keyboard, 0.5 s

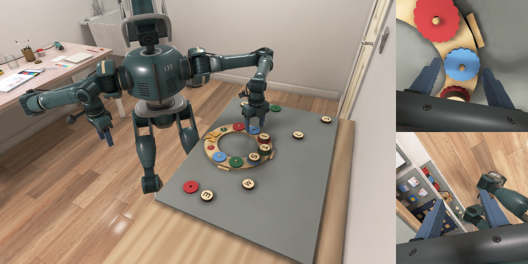R -398 604 755, 0 100 0, -71 0 71, 54. L 208 708 922, 1 100 -1, 92 0 40, 64. Base. Camera 760, -4 62 79, 100 7 0

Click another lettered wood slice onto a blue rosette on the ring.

L> d80 r26 w16 k1 e2 l1 x3
